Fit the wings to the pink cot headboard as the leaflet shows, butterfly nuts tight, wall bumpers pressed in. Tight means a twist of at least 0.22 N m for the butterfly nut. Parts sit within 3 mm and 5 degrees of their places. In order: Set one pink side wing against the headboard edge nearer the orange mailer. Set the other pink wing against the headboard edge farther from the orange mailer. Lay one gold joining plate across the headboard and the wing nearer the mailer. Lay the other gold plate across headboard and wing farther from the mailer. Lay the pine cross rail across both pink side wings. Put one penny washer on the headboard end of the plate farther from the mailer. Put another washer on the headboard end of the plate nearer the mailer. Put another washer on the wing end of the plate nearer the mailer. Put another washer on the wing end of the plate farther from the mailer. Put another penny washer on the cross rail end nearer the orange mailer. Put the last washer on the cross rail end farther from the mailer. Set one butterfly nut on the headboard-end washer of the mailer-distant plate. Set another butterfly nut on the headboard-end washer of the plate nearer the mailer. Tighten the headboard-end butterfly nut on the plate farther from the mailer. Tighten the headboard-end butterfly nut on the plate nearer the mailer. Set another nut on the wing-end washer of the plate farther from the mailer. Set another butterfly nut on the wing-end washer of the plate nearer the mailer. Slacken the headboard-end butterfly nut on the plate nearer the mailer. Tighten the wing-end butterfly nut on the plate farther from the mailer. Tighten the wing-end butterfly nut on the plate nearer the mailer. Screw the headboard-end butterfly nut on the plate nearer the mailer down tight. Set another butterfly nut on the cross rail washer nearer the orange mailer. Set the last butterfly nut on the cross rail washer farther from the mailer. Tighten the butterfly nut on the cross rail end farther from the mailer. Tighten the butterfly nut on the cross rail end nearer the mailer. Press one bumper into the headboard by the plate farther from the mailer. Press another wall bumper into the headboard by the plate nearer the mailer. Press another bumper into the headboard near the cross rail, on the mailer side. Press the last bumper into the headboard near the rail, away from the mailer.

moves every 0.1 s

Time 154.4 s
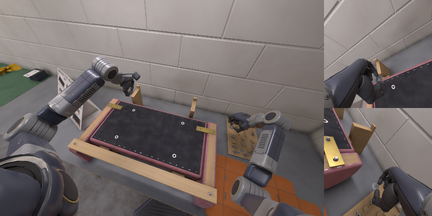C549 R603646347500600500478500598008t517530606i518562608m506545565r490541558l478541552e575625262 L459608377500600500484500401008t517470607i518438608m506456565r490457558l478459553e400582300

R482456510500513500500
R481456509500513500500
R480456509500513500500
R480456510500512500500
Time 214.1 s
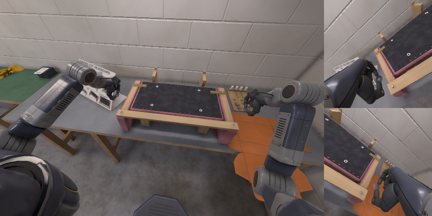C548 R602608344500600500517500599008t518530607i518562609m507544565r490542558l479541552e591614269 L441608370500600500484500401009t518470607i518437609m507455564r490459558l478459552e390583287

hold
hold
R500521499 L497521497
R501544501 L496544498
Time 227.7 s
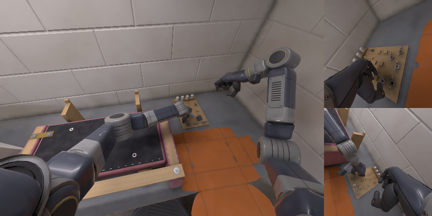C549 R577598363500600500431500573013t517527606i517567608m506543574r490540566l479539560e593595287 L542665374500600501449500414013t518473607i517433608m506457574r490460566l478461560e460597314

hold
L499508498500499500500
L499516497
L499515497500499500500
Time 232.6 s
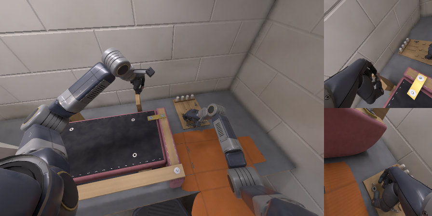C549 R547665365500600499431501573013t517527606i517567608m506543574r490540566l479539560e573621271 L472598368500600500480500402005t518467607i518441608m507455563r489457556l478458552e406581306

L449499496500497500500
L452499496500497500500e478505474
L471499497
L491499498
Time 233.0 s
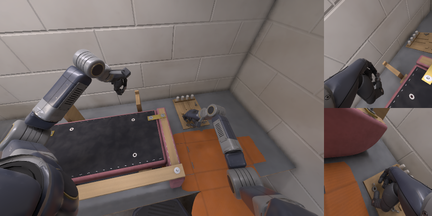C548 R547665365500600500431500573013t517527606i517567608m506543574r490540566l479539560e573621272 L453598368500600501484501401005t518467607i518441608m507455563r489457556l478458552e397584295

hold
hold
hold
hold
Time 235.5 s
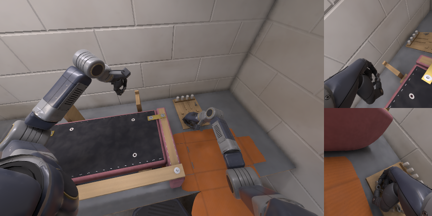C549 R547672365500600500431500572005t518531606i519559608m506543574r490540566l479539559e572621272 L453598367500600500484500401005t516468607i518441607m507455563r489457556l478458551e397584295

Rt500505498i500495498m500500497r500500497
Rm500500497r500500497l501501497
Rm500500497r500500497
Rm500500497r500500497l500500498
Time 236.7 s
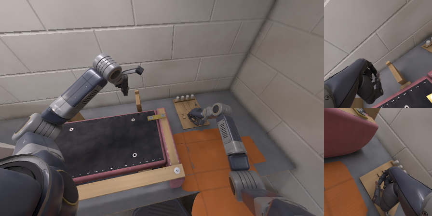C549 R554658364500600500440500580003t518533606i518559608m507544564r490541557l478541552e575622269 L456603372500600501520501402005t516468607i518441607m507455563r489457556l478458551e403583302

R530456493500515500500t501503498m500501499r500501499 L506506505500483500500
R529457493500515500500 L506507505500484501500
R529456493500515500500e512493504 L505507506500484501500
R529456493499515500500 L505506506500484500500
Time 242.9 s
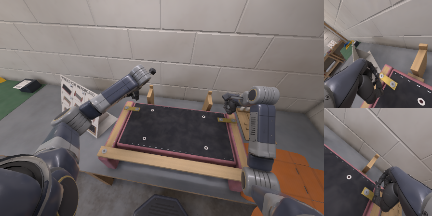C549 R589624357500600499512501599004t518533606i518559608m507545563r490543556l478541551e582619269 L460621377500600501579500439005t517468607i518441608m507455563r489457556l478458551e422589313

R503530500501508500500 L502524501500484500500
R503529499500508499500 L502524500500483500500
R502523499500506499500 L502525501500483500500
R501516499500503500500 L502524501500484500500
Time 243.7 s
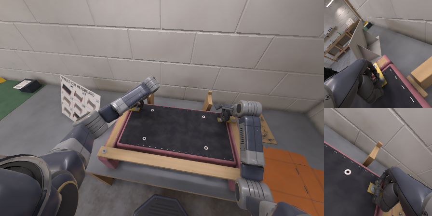C549 R590641357500600499524500597004t518533606i518559608m507545563r490543556l478541551e577624263 L462640379500600501596501473005t517468607i518441608m507455563r489457556l478458551e434595314

L500504499
hold
hold
hold
R500501498 L499500498
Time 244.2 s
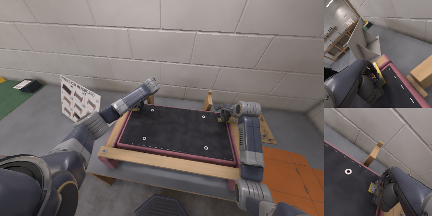C549 R590642357500600500524500597004t518533606i518559608m507545563r490543556l478541551e577624262 L462642379500600501596501473005t517468607i518441608m507455563r489457556l478458551e435596314

R500502498 L498502497
R500503499 L499503497
R500503499 L500503498
R500504499 L500504499
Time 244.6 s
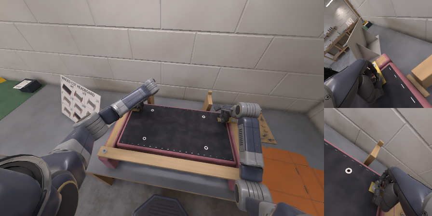C549 R590643357500600500524500597004t518533606i518559608m507545563r490543556l478541551e577625262 L462643378500600501596501473005t517468607i518441608m507455563r489457556l478458551e434596313

R500505499 L500504500
hold
R500503499500504500500 L501501499500503500500e497497501
R500503499500520500500 L500501499500519500500
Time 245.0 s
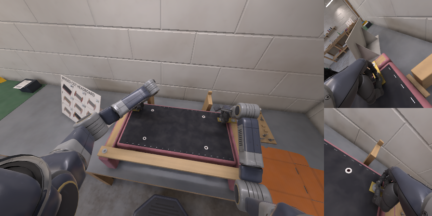C548 R590644358501600500526500597004t517533606i518559608m507545563r490543556l478541551e576625262 L462644379499600501596501471005t517467607i518441608m507455563r489457556l478458551e434596314

R500503499499536500500 L500501500500537499500
R499503498500544500500 L500501500500544499500e461504481
R499503498500546500500 L500501500500546500500
R500501499500546500500 L500501500500546500500
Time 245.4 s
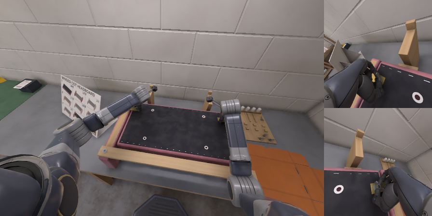C548 R590644357500600500577500564003t517533606i518559608m507545563r490543556l478541551e572624268 L462644379501600501561500421005t518467606i518441608m507455563r489457556l478458551e418598306

R500500499500546500500e493483532 L501501500500546500500e465496478
R500500499500546500500 L501500499500546500500
R500500499500543500500 L501499499500542500500e474489484
R501497499499527500500 L501497499501526500500
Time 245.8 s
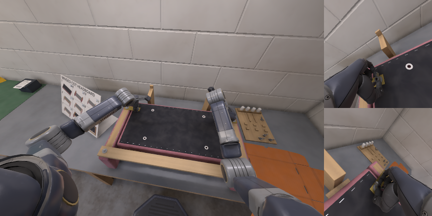C548 R590644357500600500600500501003t516533606i518559608m507545563r490543556l478541551e568616281 L462644379500600500498500400005t518467606i518441608m507455563r489457556l478458551e405595297

R501495499t502503499i501495498 L500495499
R502495499500502500500 L501494499500501499500
hold
hold
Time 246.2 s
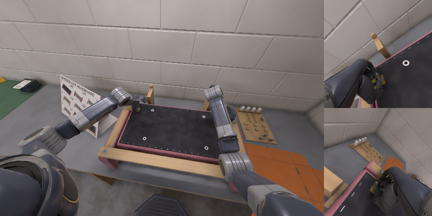C549 R590644356500600499600500493004t517533606i518559609m507545563r490543556l478541551e567614282 L462644379501600500490500400005t518468607i518441608m507455563r489457556l478458551e403594295

Rt502502499i501496498 L500496498t500497498i501504497
Rt500501500i500498499 Lt500499500i500502499
Rt500499500i500501500 Lt500501500i500500499
Rt500498500i500502500 Lt500503500i500498500
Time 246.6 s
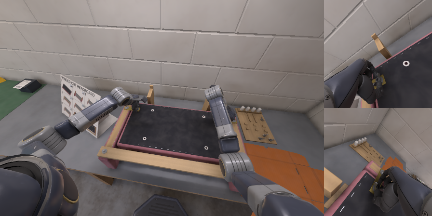C549 R590643356500600499600500493005t516532608i518559609m507545563r490543556l478541551e567614283 L462643379501600500490500400006t518468608i518441608m507455563r489457556l478458551e403594296

Rt500498500i500503500 Li500497500
Rt500498499 Li500498500
Lt500499500i500498500m500500501
Lm500501505r500500503l500501501
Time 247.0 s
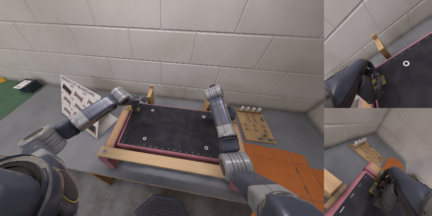C549 R590643357500600500600500493009t517529607i518562609m507545563r490543556l478541551e567614283 L462643379501600500490500400009t518471607i518438608m507455563r489457556l478458551e403594296

Rt500498500i499504499m500499503r500498502l500499502 Lt499501499i499497499m500502507r501503506l501502505
R500496498t500499500m500499506r500499504l501497503 L500496499m500502508r500501504l501501504
R500493498t500498500i499504499r500497505l500498505 L500493499500500501500t499503500i499496500m500500506r500503504l501501506
R500491499t501498500i500503500m500500506r500499506 L500491499t500503500i500497500m500499504r500502503
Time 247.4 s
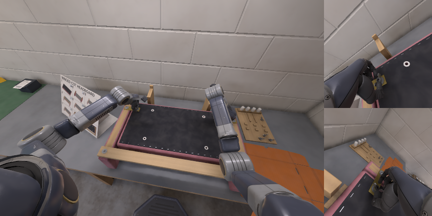C549 R590642356500600500600500493012t517528606i517566608m507544568r490541559l479539554e567614283 L462642379501600500490500400011t517472606i517435608m507457572r490459561l478460555e403593296

R500492499t500496500i499504500m500500506l500500502 L501491499t499504500i499496500r500502503l501501504
R500492498501493500500r500500504l501500502 L500491498t500504500i500496500r500500502l500500502
R500492497501486500500t500497500i500503500 L498492497t499504500m500500501
R499495496500483500500t500496500i500503499r500500502l501500502 L497495496t500504500i500496500r500499501l500500501
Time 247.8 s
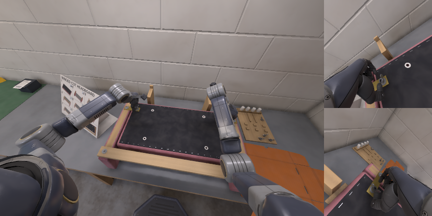C549 R590638356500600500600500503018t517524606i517570608m506544574r490540565l479539557e568615281 L461638379501600500490500400018t517476607i517430608m507456574r490461565l478461559e402592296

R498498496500482500500i500503499l500500502 L497498496t499504500i499496500r500499501
R499500495500483500500t499496500i499504500r500500501 L497499495t499504500i499496500r500499501
R498500495500483500500t499497500i499504500 L498499495i499496500
R498500494500482500500t499496500i499505500 L498499495t500504501i500496500
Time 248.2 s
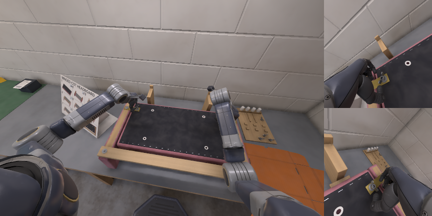C549 R589638355500600500595500530025t516519606i516574608m506544574r490540566l479539559e570619275 L460638377501600500490500400025t516481606i516425608m507456574r490460566l478461560e401592295

R498500493500482500500 L497500494t500504501i500496500
R498500492501483500500t499495503i499504503 L497500494t499505502i499496502e497498498
R499499491501483500500i499503503 L498499493
R499499490500483500500t499495506i499505506 L498498493t499504505i499496506
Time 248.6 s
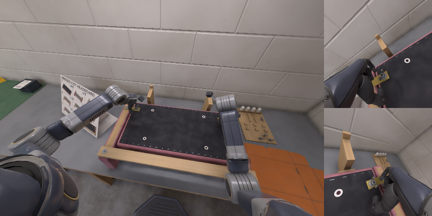C549 R588638352500600500584500555032t515515609i515580610m506544574r490540566l479539559e571624267 L459638375500600500490500400033t515486608i515420609m507456574r490460566l478461560e399592293

R499499490500484500500i500504505 L498499493t500504505i500496506
R499500492500490500500t500496506i500504507 L499500494t500504507i500495507
R499500496t500497504i500503505 L500500495i500497505
R498500498t500495507i500504506 L500500496t500504507i500496506
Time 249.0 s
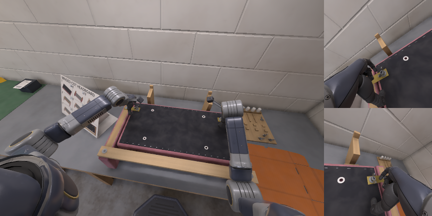C548 R587638349500600500574500567040t515510615i515585618m506544574r490540566l479539559e571626263 L458638373500600500490500400040t515490616i515415617m507456574r490460566l478461560e398593292

R498500497t500497505 L500500496t500502504i500498504
R498500497t500496507i500504506 L500499496t500505506i500496506
R498499497t501497505 L500498496t501503505
Lt501503504
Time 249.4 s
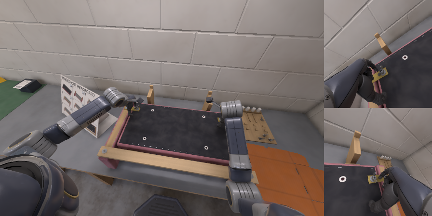C549 R586638348500600500574500567048t515504623i515591624m506544574r490540566l479539559e570626262 L458638372500600500490500400048t515496623i515409624m507456574r490460566l478461560e398593291

Rt501499501
hold
Rt499499500 Lt499501500
hold
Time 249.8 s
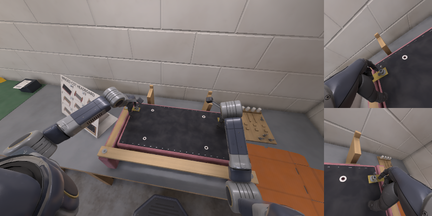C549 R586638348500600500574500567049t515503624i515591625m506544574r490540566l479539559e570626262 L458638372500600500490500400049t516497624i515410625m507456574r490460566l478461560e398593291

hold
R496501493500498500500 L507500500500499500500
R492501488500495500500 L514501500500498500500
R491501489500495500500 L517501497500498500500
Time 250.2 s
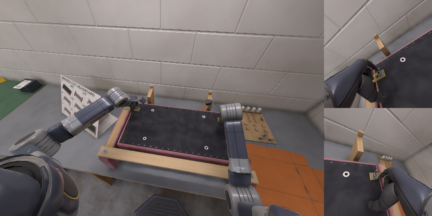C549 R584638345500600500571500570049t515503624i515591625m506544574r490540566l479539559e570627260 L462638372501600500492500400049t515497624i515410625m507456574r490460566l478461560e400593292

R490500494500495500500 L516500493500498500500
R489500499500495500500 L512499488500498500500e504501504
R489500503500495500500 L510499484500498500500i501502501e501501500
R491499507500494500500i501498501 L503500483e498503495
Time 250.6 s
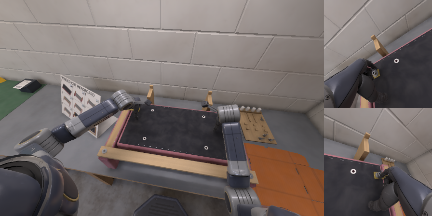C549 R579639346501600500566500575050t515503624i513592625m506544574r490540566l479539559e568628258 L466638367500600500496500400052t515497624i514405625m507456574r490460566l478461560e401595294

R493499509500494501500i502498501 L497500484500499500500i501505501
R496500511500495501500 L491500488500498500500i501507501
R501500512501495500500i503500500 L486500493500497500500i501508501
R506499511501494500500 L484500499
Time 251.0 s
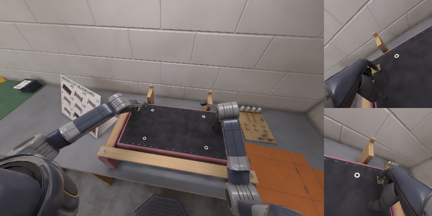C548 R579639351500600500560500580047t515503624i516587626m506544574r490540566l479539559e570627261 L462638363501600500498500400049t515497624i517411626m507456574r490460566l478461560e399596289

R510499508500495500500i501503500 L484500505499498500500i499505500
R513500504500495500500i500505500 L488500510499497500500
R515500501500495500500 L493499514500497501500i498499500
R515500497500495500500i499506499 L499499515501498501500i498497500e505494512
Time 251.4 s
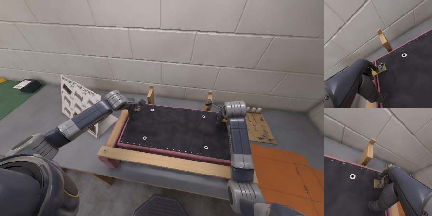C548 R584638353500600500553500585048t515503624i517588626m506544574r490540566l479539559e572626262 L458638368500600499502499400046t515497624i516417626m507456574r490460566l478461560e398595290

R515500493500496500500 L505500514501498500500i498494499
R513500488500496500500i498505499e505502490 L511500510500497500500i498493499
R511500485500495500500 L516499505i499492499
R508500484500495500500 L518499499500498500500i500493499
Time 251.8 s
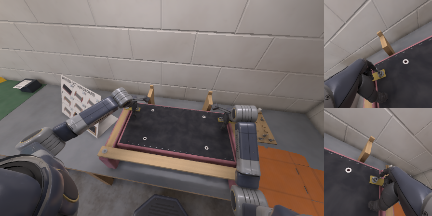C549 R589639349500600500547500588051t515503624i516594625m506544574r490540566l479539559e574627258 L461639372500600499505499400048t515497624i513412625m507456574r490460566l478461560e402594295

R503500484500496500500i498498500 L519499493i501494499
R498500485500496500500 L517499488500499500500
R494500487500495500500i498495500 L512499485500498500500i502500501
R491500491500495500500i499493500 L506499483500498499500i503503501
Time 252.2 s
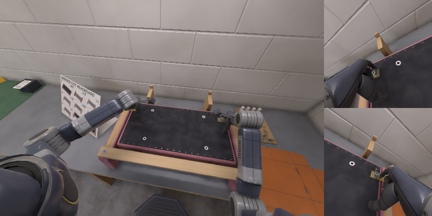C549 R587639343500600501539499592052t515503624i513595624m506544574r490540566l479539559e571629253 L467639368500600500509500400053t515497624i513402624m507456574r490460566l478461560e405596296

R488500495500495500500i500492501 L500499482500499499500i503505502e495502494
R487499500500495500500i501493501 L493500485500499500500i502508502
R488499504500495500500i502494501 L487500491500498500500i501509501
R490499508500495500500i502495501 L484500497500498500500i499509501
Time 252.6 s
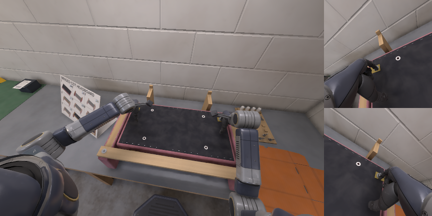C548 R583639344500600500533499594048t515503624i513588625m506544574r490540566l479539559e570629253 L464638364501600500511500401050t515497624i517408626m507456574r490460566l478461560e401597293

R492499511500494500500i503497501 L483500502500498500500i499508500
R496500513500494500500i503500501 L485501508500497500500i498505500
R501500513500495500500i502503500 L490500513500497500500i498501500
R507499511500495500500i501505500 L497500515500497501500i497498500
